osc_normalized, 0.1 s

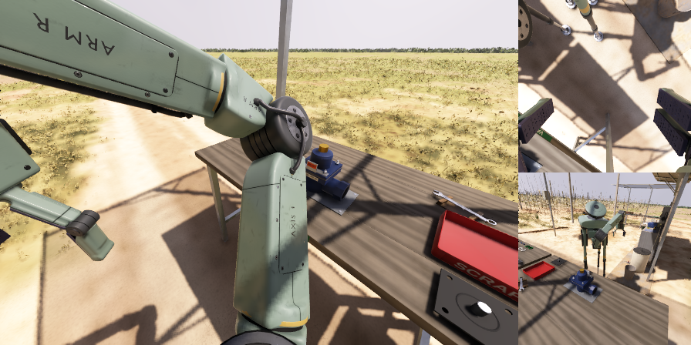R 349 235 282, 0 0 -100, 0 100 0, 120. Base. Camera 243 -1 465, 82 -1 -58, -1 -100 0

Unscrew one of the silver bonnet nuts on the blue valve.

[0.000, 0.000, 0.000, 0.000, 0.000, 0.000, -1.00, 0.050, 0.063, -0.047]
